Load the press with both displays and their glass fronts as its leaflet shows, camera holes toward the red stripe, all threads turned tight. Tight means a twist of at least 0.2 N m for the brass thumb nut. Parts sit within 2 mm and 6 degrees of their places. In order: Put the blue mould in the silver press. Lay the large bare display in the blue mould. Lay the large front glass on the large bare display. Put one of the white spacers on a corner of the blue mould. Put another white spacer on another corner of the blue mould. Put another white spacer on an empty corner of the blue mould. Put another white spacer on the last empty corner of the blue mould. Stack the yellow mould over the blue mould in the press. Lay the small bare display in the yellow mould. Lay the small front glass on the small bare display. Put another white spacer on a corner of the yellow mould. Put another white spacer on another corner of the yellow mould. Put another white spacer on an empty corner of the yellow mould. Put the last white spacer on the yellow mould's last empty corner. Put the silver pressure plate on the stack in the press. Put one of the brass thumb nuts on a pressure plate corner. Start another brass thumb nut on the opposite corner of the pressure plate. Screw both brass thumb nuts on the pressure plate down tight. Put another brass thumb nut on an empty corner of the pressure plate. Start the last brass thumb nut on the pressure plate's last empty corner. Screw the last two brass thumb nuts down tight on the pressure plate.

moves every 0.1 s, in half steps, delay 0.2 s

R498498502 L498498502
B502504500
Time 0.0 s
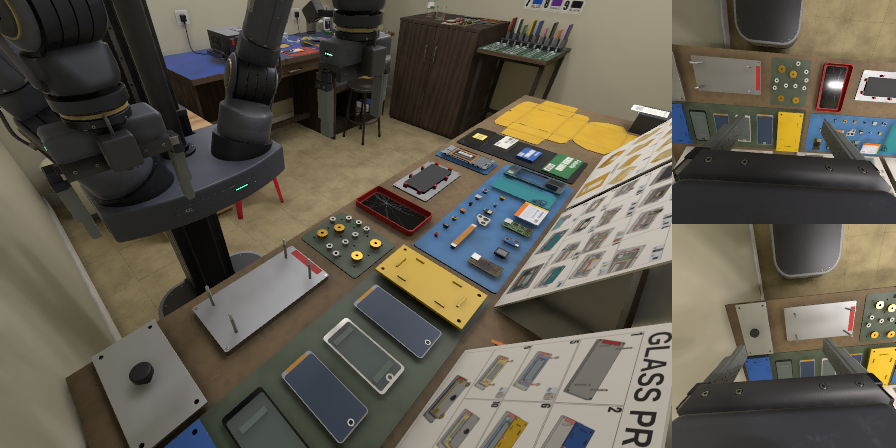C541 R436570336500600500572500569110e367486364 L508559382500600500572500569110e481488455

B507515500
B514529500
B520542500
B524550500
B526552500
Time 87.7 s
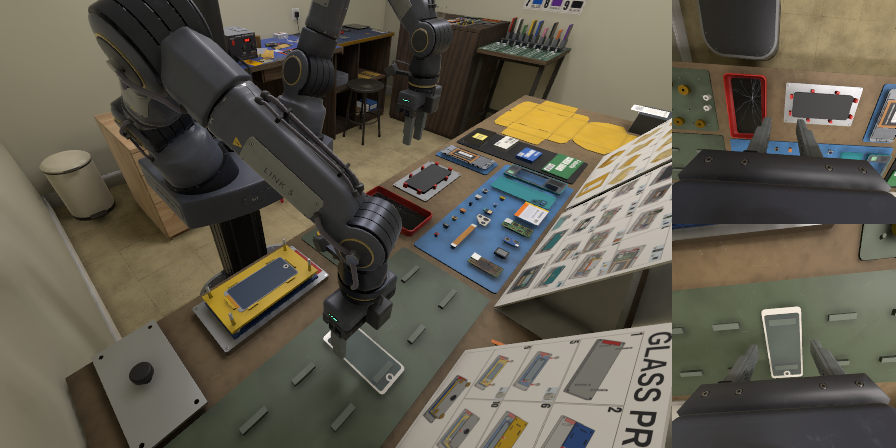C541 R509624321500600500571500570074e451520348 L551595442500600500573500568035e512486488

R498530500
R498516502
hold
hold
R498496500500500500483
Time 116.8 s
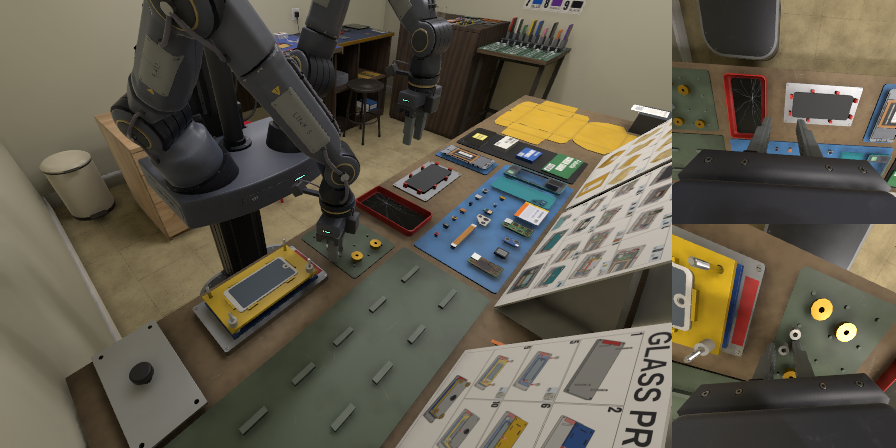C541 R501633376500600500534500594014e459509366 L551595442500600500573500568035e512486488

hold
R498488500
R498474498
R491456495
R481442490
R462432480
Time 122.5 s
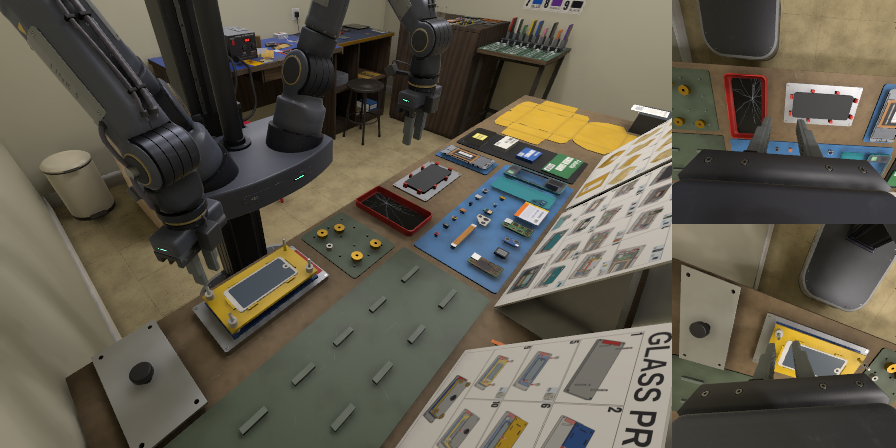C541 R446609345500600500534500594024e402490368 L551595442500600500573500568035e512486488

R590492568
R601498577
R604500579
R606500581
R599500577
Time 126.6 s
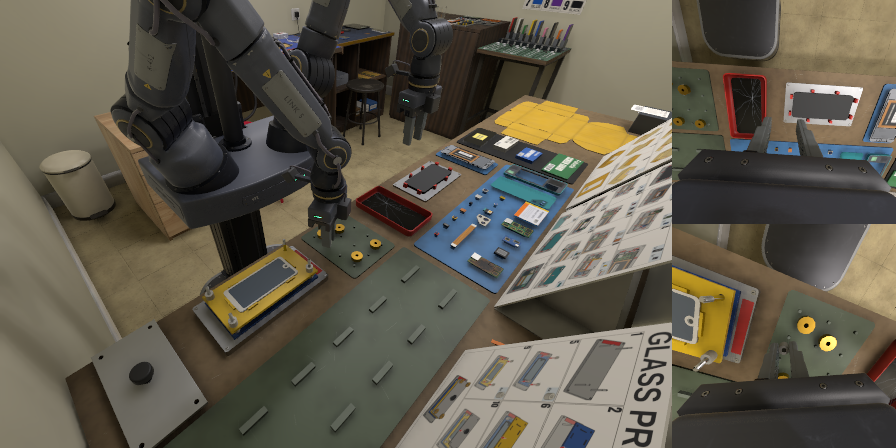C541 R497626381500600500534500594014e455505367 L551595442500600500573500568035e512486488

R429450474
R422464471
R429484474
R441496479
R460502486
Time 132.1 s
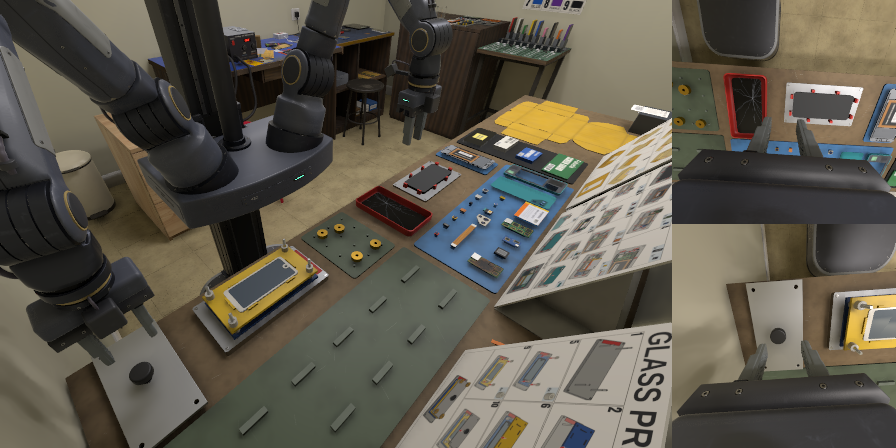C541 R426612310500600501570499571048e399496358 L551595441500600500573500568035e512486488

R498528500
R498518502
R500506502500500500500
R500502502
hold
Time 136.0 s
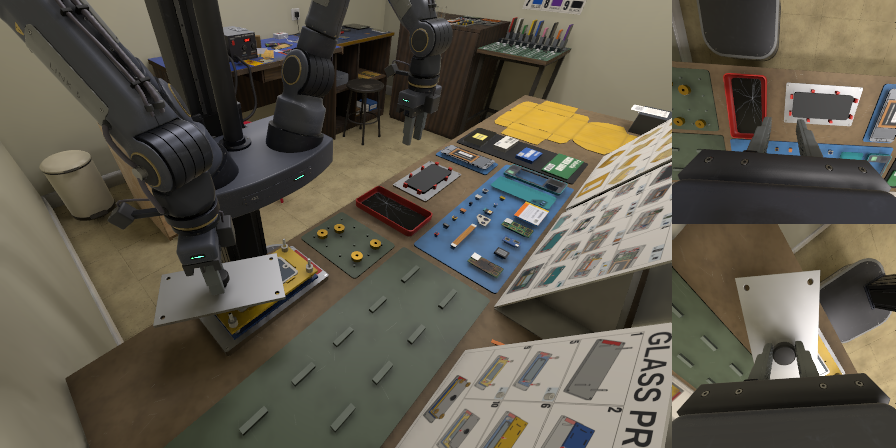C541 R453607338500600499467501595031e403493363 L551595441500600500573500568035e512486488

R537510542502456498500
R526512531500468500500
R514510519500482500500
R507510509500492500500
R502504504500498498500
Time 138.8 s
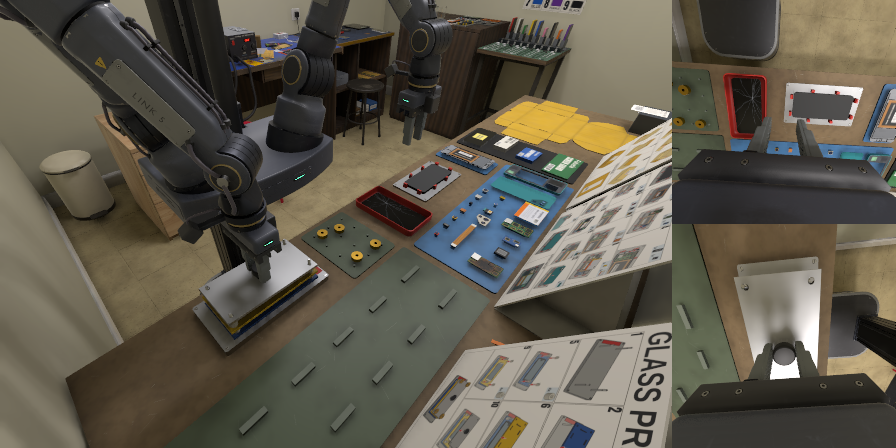C541 R464618350500600500430501571031e416498355 L551595442500600500573500568035e512486488

R498496500
R498494504
R499494506
R499496508
R499496510
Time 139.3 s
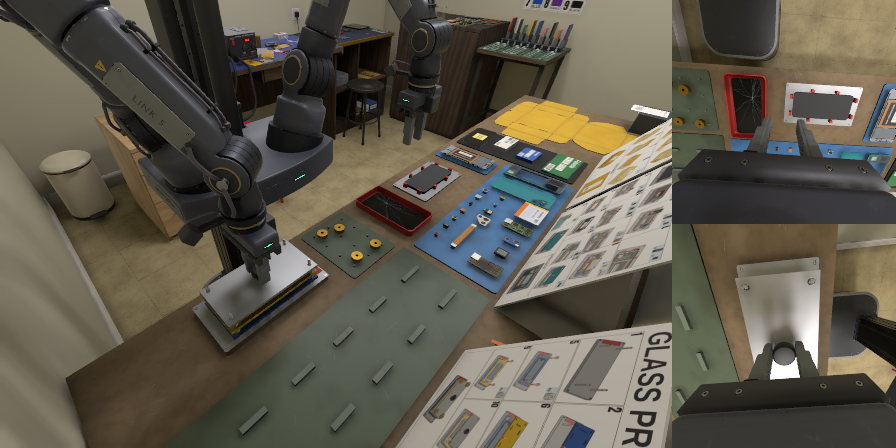C541 R464619350500600500430500571031e416498355 L551595441500600500573500568035e512486488

R497496512
hold
hold
R499498508
R498498504
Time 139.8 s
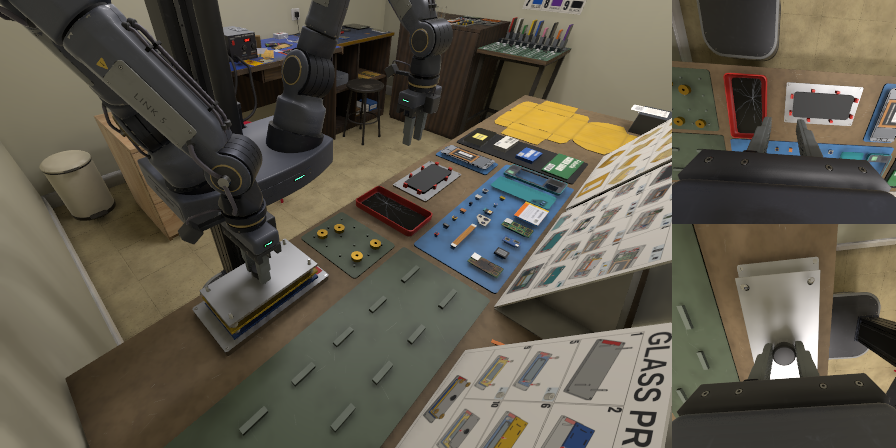C541 R464619350501600499430501571031e416498355 L551595441500600500573500568035e512486488

R498498502
hold
hold
R498500504500500500519
hold
hold
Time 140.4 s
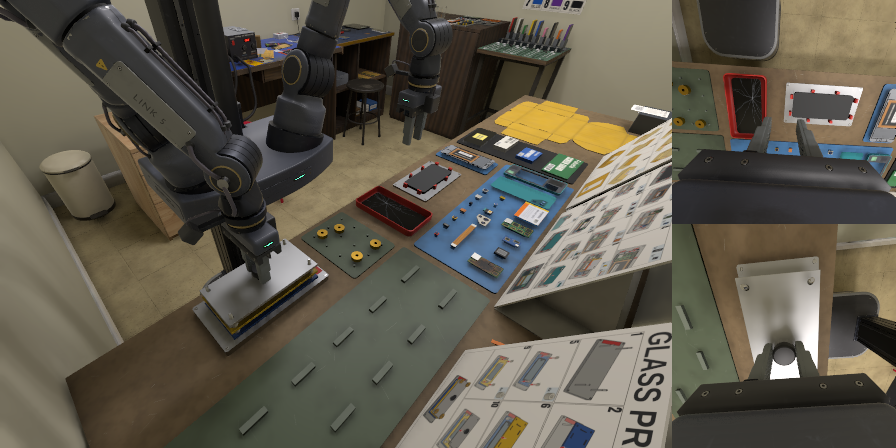C541 R464619350500600499430501571031e416498355 L551595442500600500573500568035e512486488

hold
hold
hold
R498490500
R498478502
R500462504
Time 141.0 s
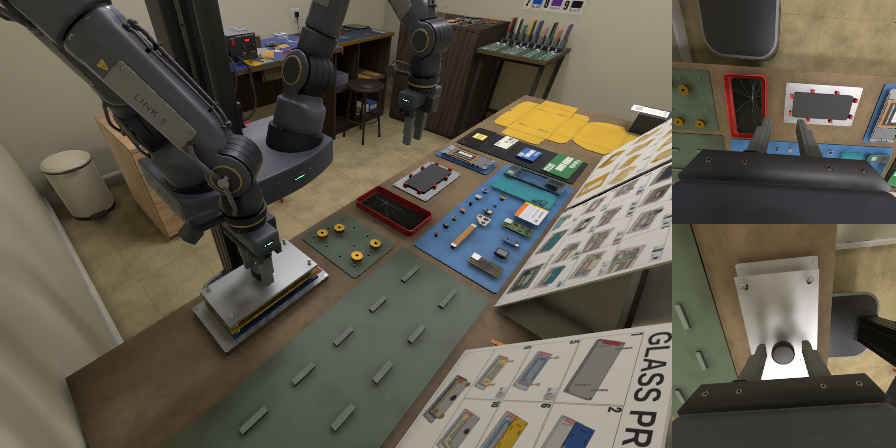C541 R464619350500600500430501571050e416498355 L551595442500600500573500568035e512486488

R505454509500498500485
R515450522
R525454539502498500500
R541464562502496500500
R553476580500494502500e535500504
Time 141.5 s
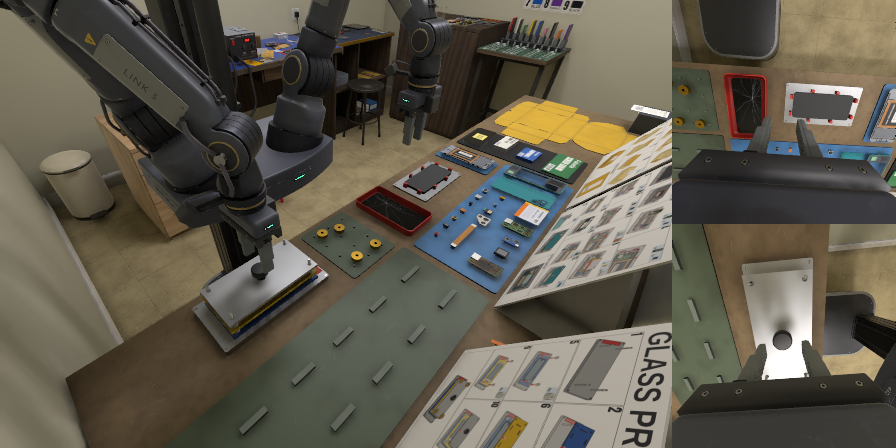C541 R466610352500600499429501571044e412494360 L551595442500600500573500568035e512486488

R566488601500492502500
R571496611500492500500
R571504609500492498500
R563510597500492498500
R551524579
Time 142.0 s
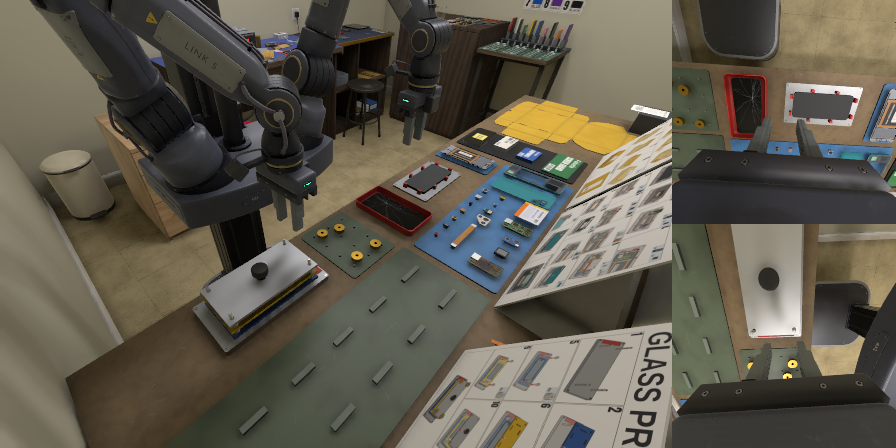C541 R482604376500600500425500566035e427495363 L551595441500600500573500568035e512486488

R537536558502496500500
R522550534
R510558519
R503556508
R498550502
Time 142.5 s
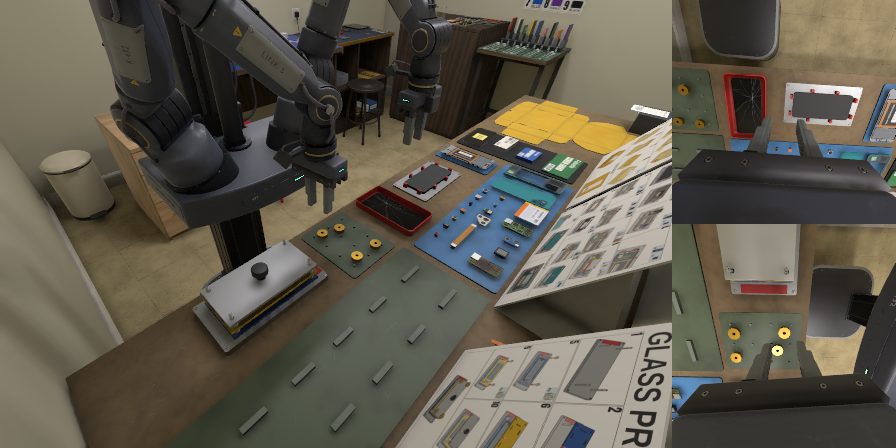C541 R493612391500600500423500564035e443499365 L551595442500600500573500568035e512486488

R498534500
R498520500
hold
hold
hold
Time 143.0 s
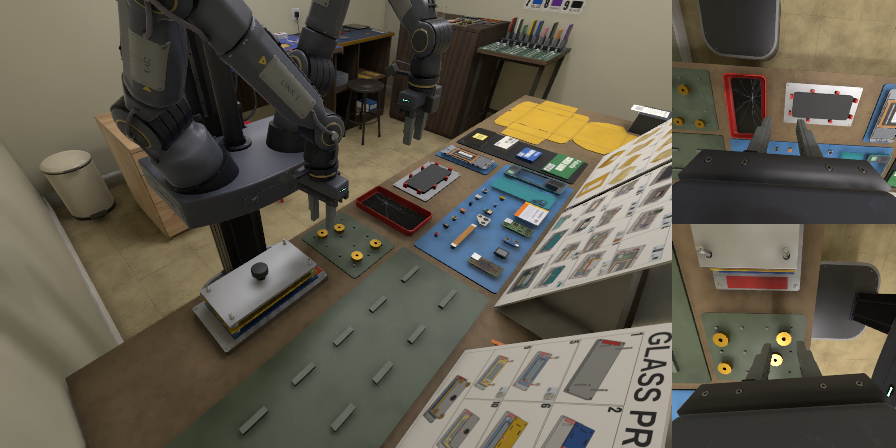C541 R494623392500600500423500563035e452504365 L551595442500600500573500568035e512486488

hold
R496522500
R496544500
R498548502
R500534500
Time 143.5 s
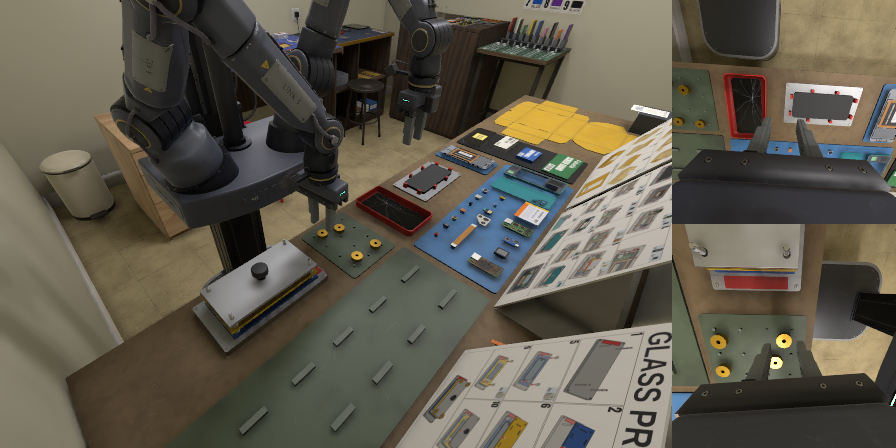C541 R493626392500600500423500563035e453505365 L551595442500600500573500568035e512486488

R498518500
R498506500
hold
R498500500500500500479
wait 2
R498498500
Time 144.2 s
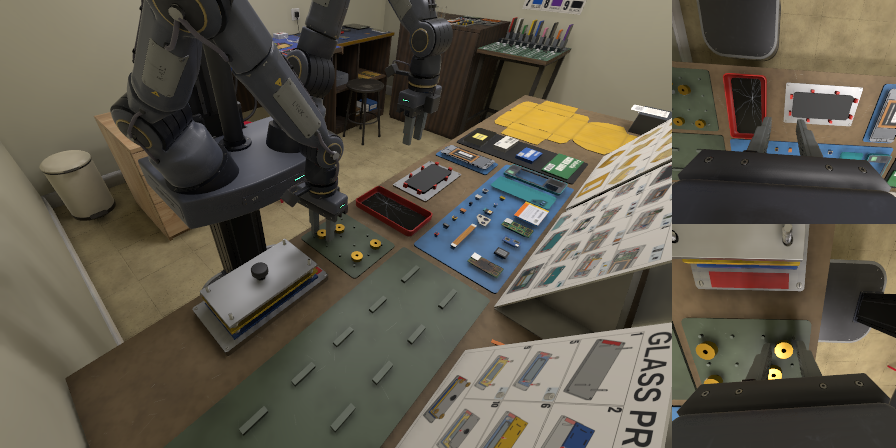C541 R493633392500600500423500563035e459509366 L551595442500600500573500568035e512486488

hold
hold
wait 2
R498488500
R496474498500498500500
R489454493500496500500
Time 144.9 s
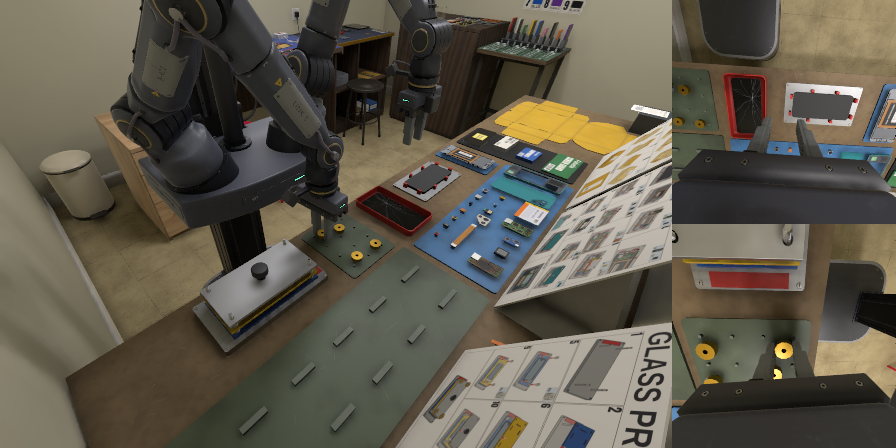C541 R493633392500600500423500563024e459509366 L551595442500600500573500568035e512486488

R482440484500492500500
R466434468500486500500
R452436453500478500500
R441452444500474500500
R437468439500472500500
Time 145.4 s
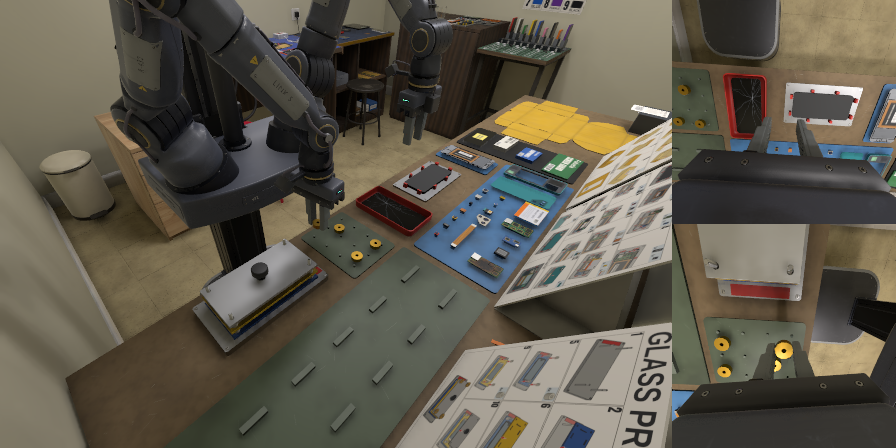C541 R489619388500600500418500557024e441500362 L551595442500600500573500568035e512486488

R441486444500474500500
R453496455500478500500
R471502471498486500500
R482502484
R493500495500498500500
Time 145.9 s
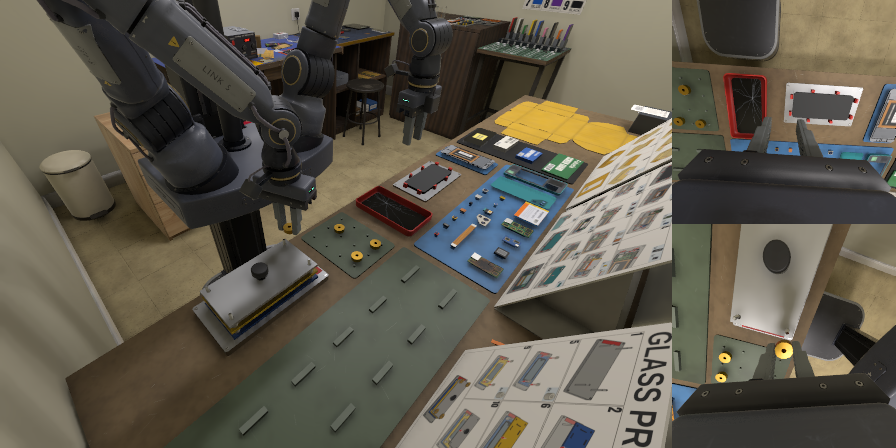C541 R475614374500600500407500538024e424497358 L551595442500600500573500568035e512486488

R498500498500498500500
hold
hold
hold
R498502502
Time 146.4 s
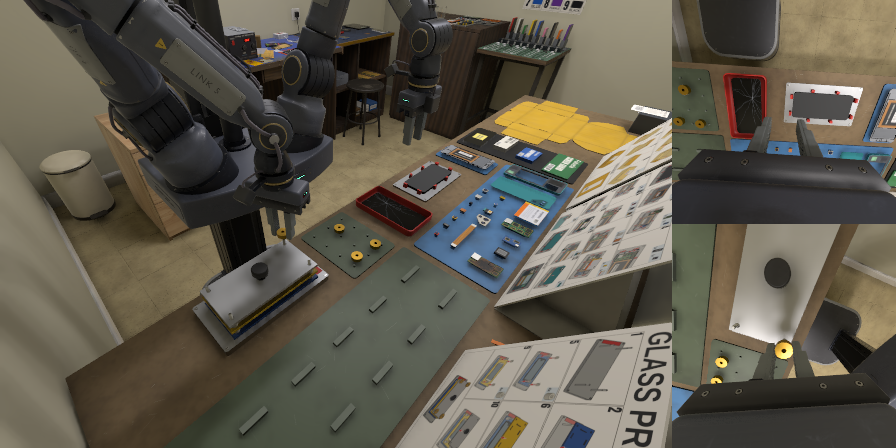C541 R474614373500600500407500536024e424497358 L551595442500600500573500568035e512486488

R498506504
R498512504
R498514502
R498510500
R498504502
hold
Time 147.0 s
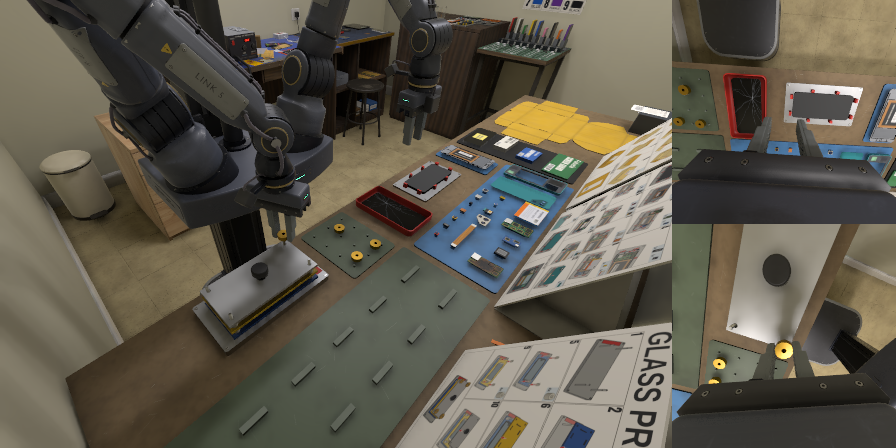C541 R474616373500600500407500536024e426498357 L551595442500600500573500568035e512486488

hold
R498506502
R498512502
hold
hold
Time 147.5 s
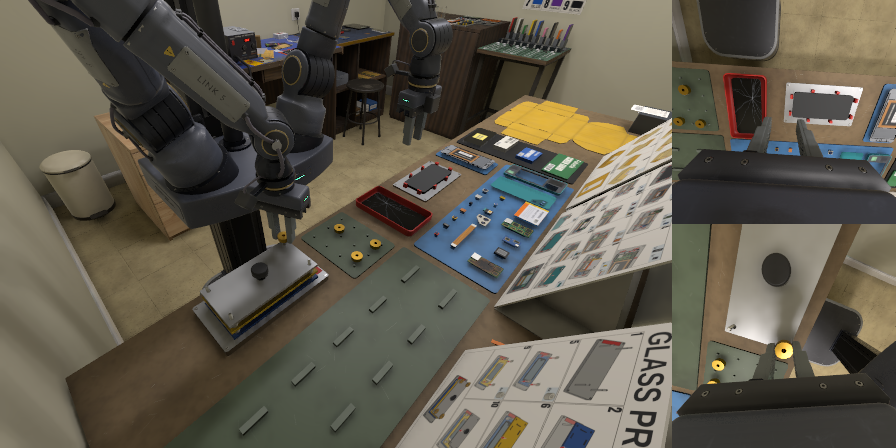C541 R474618373500600500407500536024e427499357 L551595442500600500573500568035e512486488

R498500502
hold
R498500502500500500512
hold
hold
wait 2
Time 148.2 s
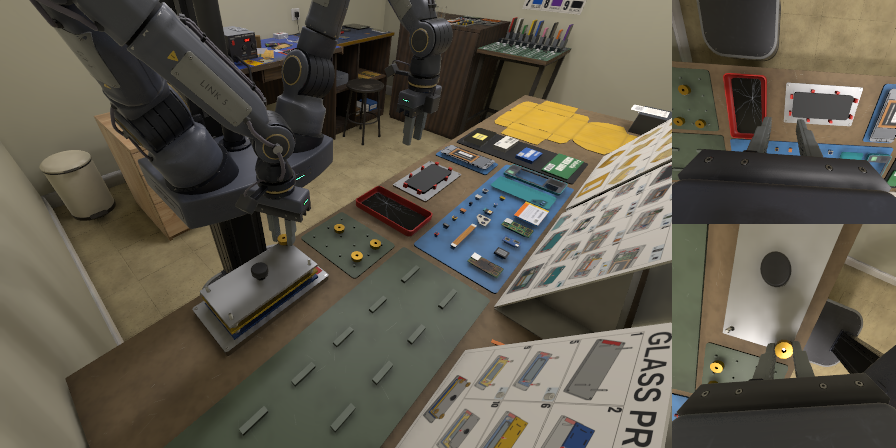C541 R474619373500600500407500536027e428499356 L551595442500600500573500568035e512486488

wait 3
R498490500
R500478500
R504466502
R512462503500504500500
R530460501500508500500
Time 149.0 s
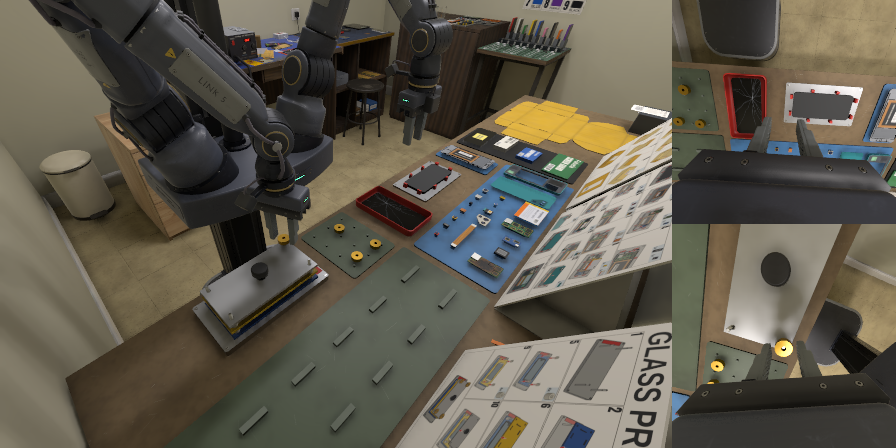C541 R474617373500600500407500536036e426498357 L551595442500600500573500568035e512486488

R550460500500512500500
R577470501500518500500
R597484503500522500500
R609496504500526500500
R609504504500526500500
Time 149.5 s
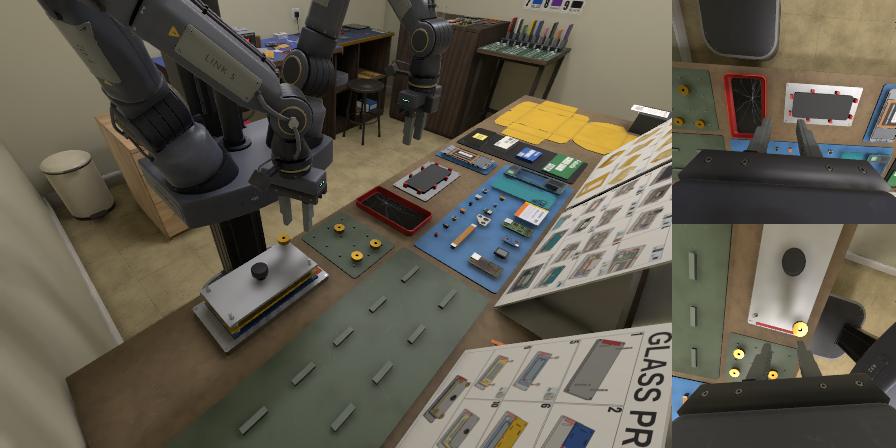C541 R484608373500600500410500544036e427497359 L551595442500600500573500568035e512486488

R593518504500522498500
R573530502500516498500e566542497
R544542501500510498500
R526550501500506498500
R510550501500504498500
